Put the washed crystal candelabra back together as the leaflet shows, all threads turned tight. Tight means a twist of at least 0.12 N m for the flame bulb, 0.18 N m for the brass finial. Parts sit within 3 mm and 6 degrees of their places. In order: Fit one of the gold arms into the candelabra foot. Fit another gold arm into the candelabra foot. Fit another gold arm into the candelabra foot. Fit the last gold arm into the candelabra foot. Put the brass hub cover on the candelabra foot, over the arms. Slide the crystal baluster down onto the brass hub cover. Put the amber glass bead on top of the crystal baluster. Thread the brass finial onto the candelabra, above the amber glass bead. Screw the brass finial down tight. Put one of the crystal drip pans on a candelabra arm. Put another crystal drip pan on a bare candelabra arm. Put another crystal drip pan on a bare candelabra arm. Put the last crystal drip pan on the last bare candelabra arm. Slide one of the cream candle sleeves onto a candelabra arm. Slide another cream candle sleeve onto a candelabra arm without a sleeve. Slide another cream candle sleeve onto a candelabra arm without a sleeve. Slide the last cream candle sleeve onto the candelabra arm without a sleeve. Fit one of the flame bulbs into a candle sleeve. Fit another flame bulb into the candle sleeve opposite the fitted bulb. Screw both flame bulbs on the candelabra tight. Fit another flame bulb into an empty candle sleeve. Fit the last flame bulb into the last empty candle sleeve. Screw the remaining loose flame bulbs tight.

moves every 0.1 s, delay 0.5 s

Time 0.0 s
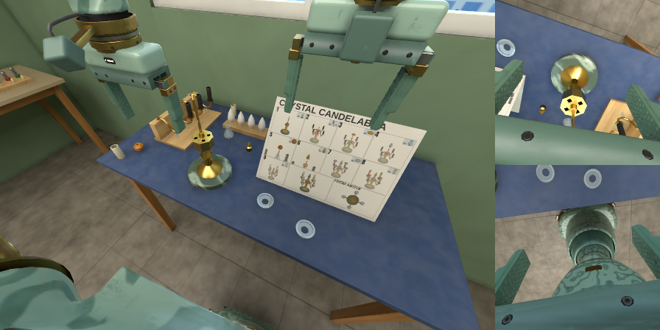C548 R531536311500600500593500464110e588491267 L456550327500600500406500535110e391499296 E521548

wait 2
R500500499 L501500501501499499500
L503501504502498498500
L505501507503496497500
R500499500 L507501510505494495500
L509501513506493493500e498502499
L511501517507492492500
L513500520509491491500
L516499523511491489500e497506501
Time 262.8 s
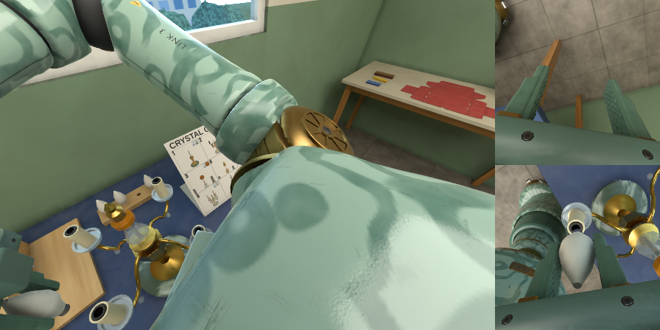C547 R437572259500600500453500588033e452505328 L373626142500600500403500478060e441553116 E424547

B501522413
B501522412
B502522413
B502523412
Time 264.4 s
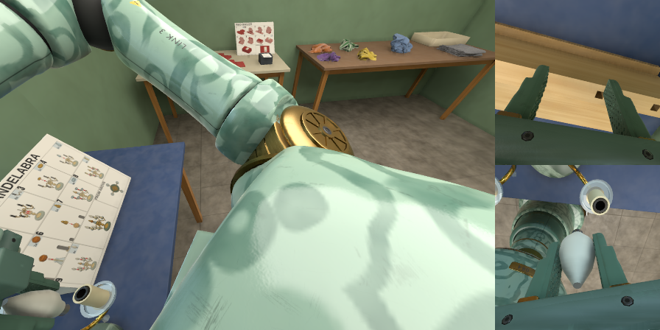C547 R437572259500600500453500588033e452505328 L373625141500600500403500478060e441553115 E424547

B501513448
B501512454
B500511460
B500509466
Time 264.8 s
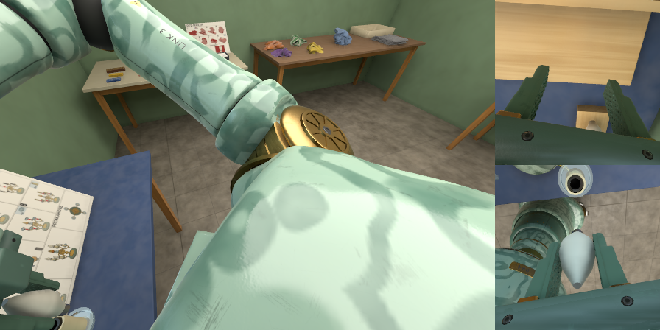C547 R437572259500600500453500588033e453505328 L373626142500600500403500478060e440553116 E424547

R501499500 B500507471
B500505478
B500504484
B500502491
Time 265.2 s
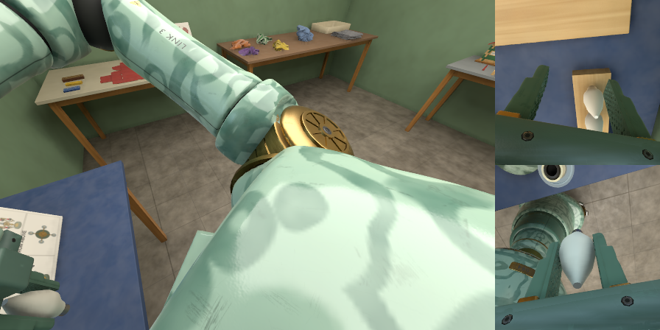C547 R437572259500600500453500588033e453505328 L373626141500600500403500478060e440553116 E424547

hold
hold
hold
hold
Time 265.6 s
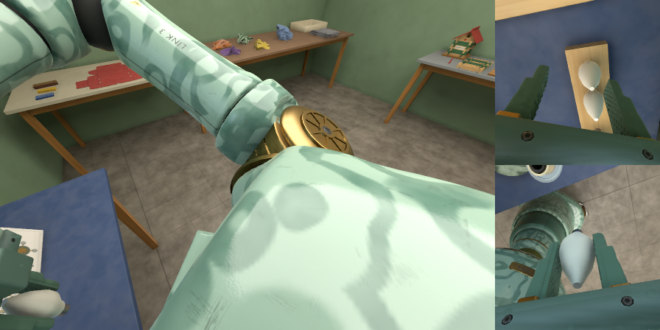C547 R437572259500600500453500588033e454505328 L373626141500600500403500478060e438553116 E424547

hold
E509501
E528502
E555503
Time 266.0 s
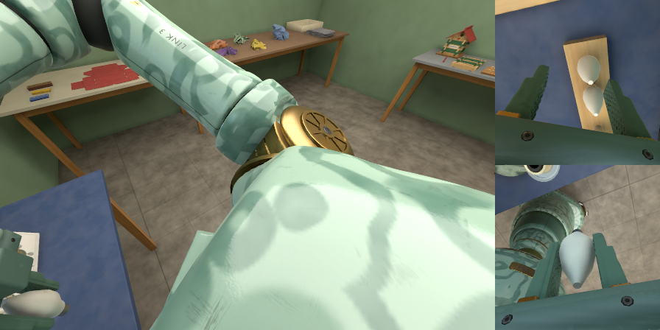C547 R437572259500600500453500588033e454505328 L373626141500600500403500478060e438553116 E424547

E584504
E612505
E635506
E655507
E667508
E673509
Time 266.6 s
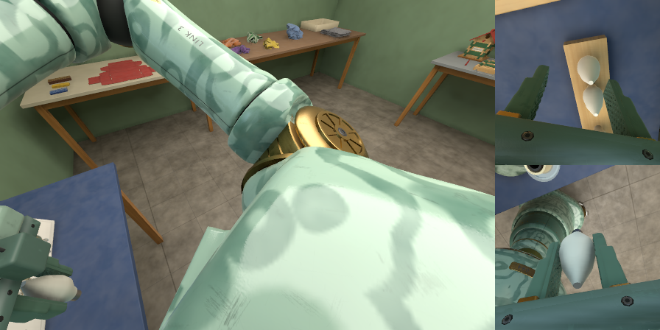C547 R439572265500600500461500592033e463504332 L365625154500600500401500487060e427553123 E429547

E673509
E666508
E652507
E632506
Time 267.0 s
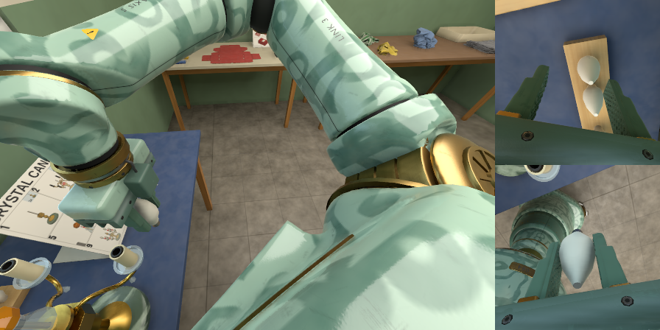C548 R464571292500600500513500599033e518504339 L343625233500600500407500538060e382553175 E459548

E608505
E579504
E548502
hold
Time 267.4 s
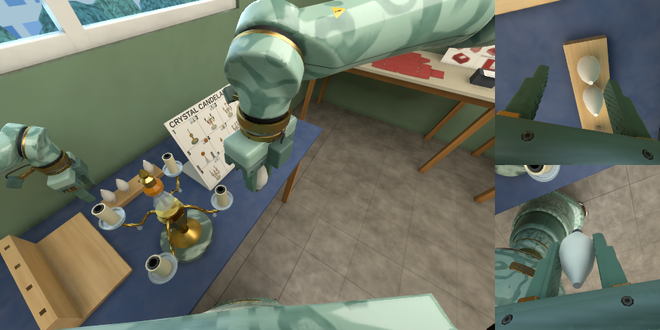C551 R512571303500600500575500566033e584503302 L384624339500600500456500590060e374552270 E501551

hold
hold
hold
hold
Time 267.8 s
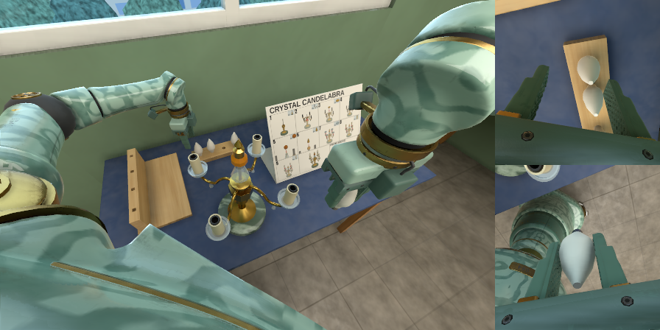C552 R545571290500600500598500521033e607503254 L449624384500600500505500600060e407552328 E530552

hold
R496503507 L506504503500493500500
R492507515 L512508506500487500500
R486511527500501500500 L515510507500485500500
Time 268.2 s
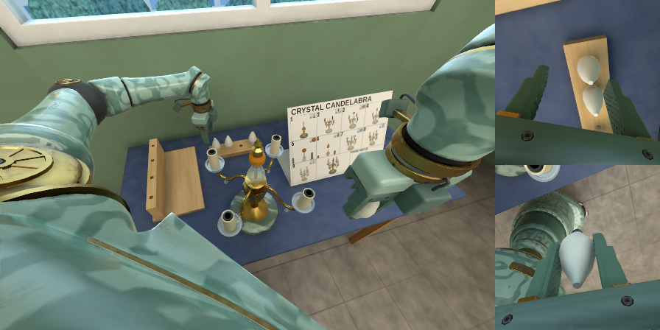C552 R549570286500600500599500513033e608503245 L461624387500600500513500599060e415552335 E534552

R482514535 L513509507500486500500
R479516538501501500500 L508506504500491500500
R480516537501501500500 L503502502500495500500
R484513529 L501500500
R490508519
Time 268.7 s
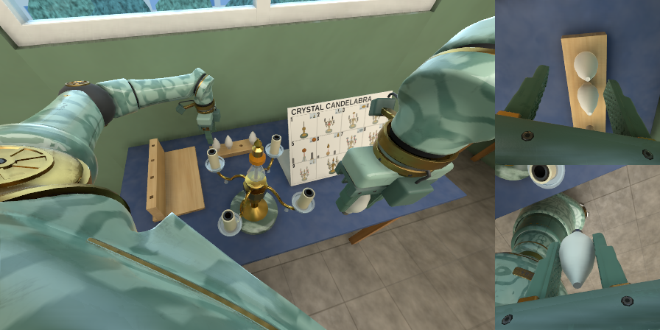C552 R547572290500600499599500513033e606504248 L465626389500600500502500600060e418554336 E534552

R495504510
R498502505
hold
hold
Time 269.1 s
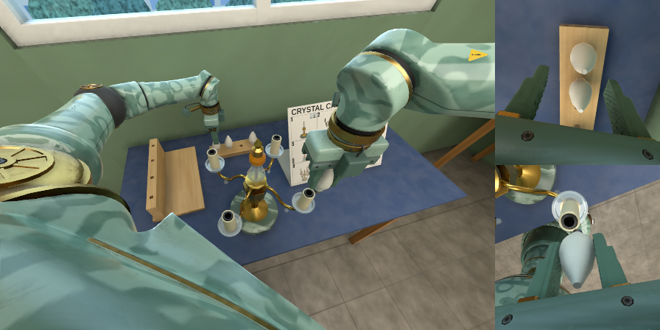C552 R539579306500600499599500511033e595508260 L468628391500600500489500599060e422556338 E534552

hold
hold
hold
R500500494
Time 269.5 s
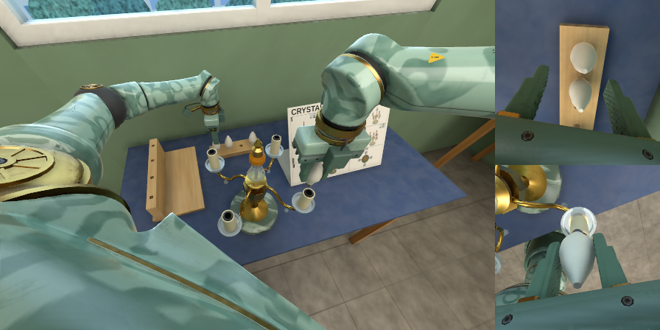C552 R536581310500600500599500511033e591511264 L468628391500600500489500599060e422556338 E534552

R501502489501500501500
R501503489
R501504493500500501500
R500503497
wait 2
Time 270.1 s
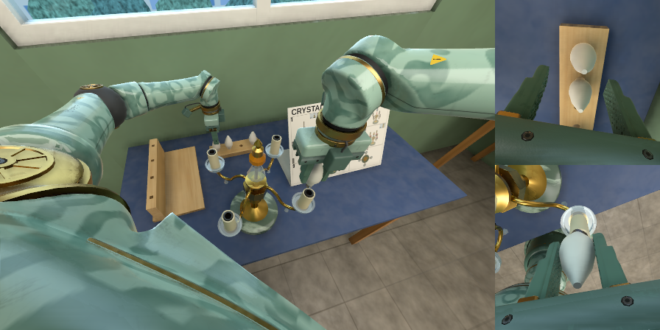C552 R537581308500600500599500511033e591511264 L468629391500600500489500599060e422556338 E534552

R500499499
hold
hold
R500500499
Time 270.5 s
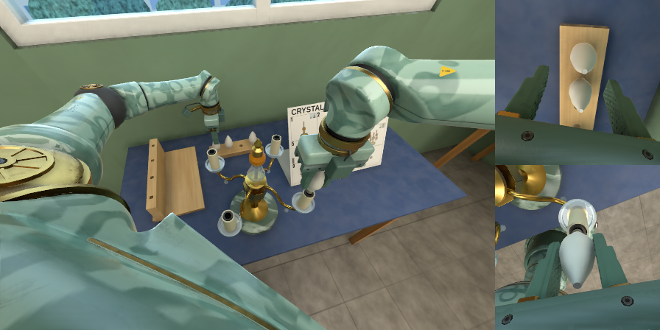C552 R537583306499600500599501511033e594512262 L468629391500600500489500599060e422556338 E534552

R500502499
R500504499
R500506499
R500505499
R500503499
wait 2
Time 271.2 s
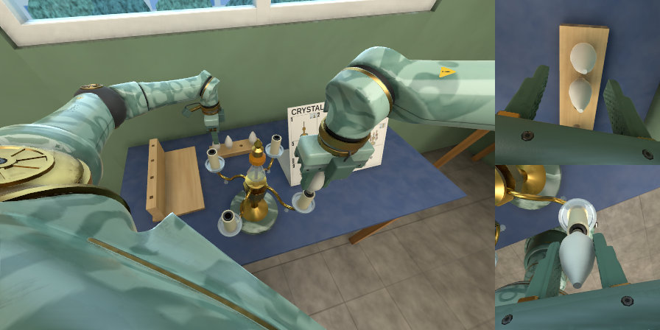C552 R537583306499600500599501511033e594512262 L468628391500600500489500599060e422556338 E534552

R500500500500523500500 L496505502
R500500500499547500500 L493511504
R500500499499557500500 L495517503
R500500499499557501500 L498521502
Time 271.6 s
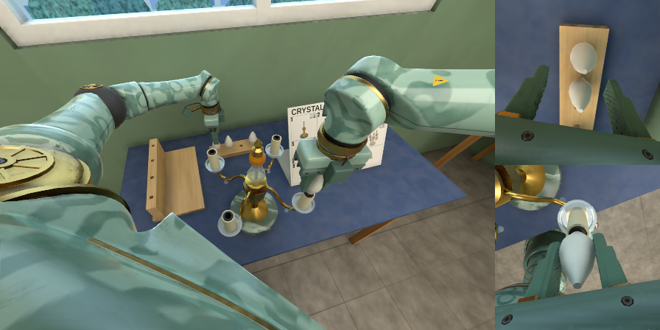C552 R537585306498600500599501511033e594513263 L468628391500600500489500599060e422556338 E534552

R500501499499558501500 L500524500
R500500499499558501500 L500523500
R500500499499558501500e504511500 L500521499
R500500499499558501500 L500517499
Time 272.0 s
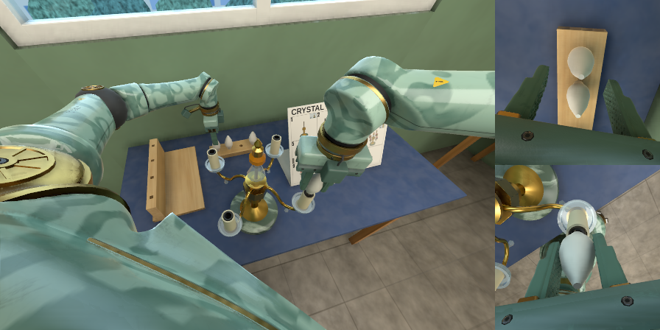C552 R537585306498600500598502479033e594514263 L466631392500600500489500599060e423557338 E534552

R500500499499557501500 L500509499
R500500499499557501500 L500502500500500500460
R500500499499557501500 L500500500500500500460
R500500499499558501500 L500499500500500500460
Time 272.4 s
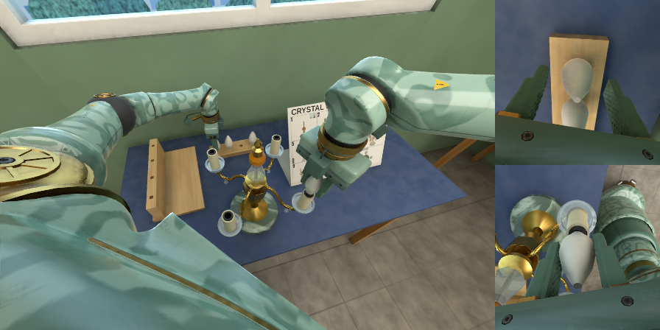C552 R537585306498600500550502414033e596516263 L466640392500600500490500599060e426561337 E534552

R500500499499558501500e503513500 L500499500500500500490
R500500500499557501500 L500499500500500500490
R500500499499558501500 L500499499500500500490
R500500499500557501500 L500498499
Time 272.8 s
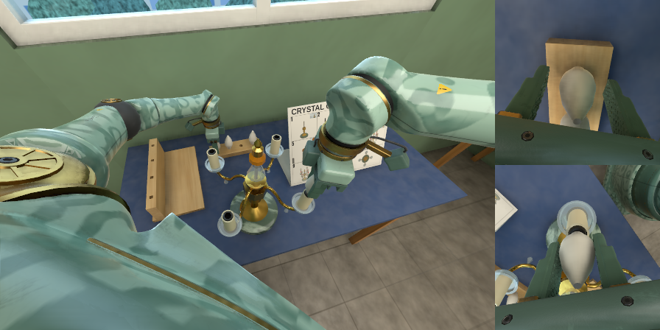C552 R537585306497600501470500405033e597520263 L465645392500600500490500599046e427564337 E534552

R500500499500558501500 L500489499
R500500499499558501500 L500477499
R500500499499557501500e500517501 L500464497
R500500499499558501500 L501455493500500500500
